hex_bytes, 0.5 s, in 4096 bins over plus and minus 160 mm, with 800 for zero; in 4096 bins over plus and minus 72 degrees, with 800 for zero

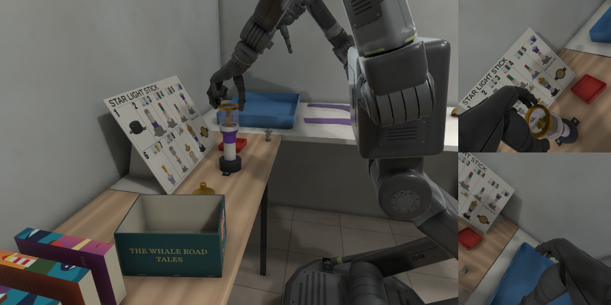R 184 81 1215, 0 100 0, -96 0 29, 96, tips 15 -12 123, 21 106 124, 4 106 125, -13 107 122, -28 104 102. L -8 206 840, 1 100 -1, 85 -1 -53, 67, tips 15 -6 125, 24 -88 125, 7 -88 125, -10 -40 66, -22 -39 59. Base. Camera 415, -1 39 92, 100 3 0

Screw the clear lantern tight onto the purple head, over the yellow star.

80B8037FD8008008000008008008008008008008008008008008008008008008007EF7FD7F98078061BB4E1800800800800800800800800800800800800800800800800800800
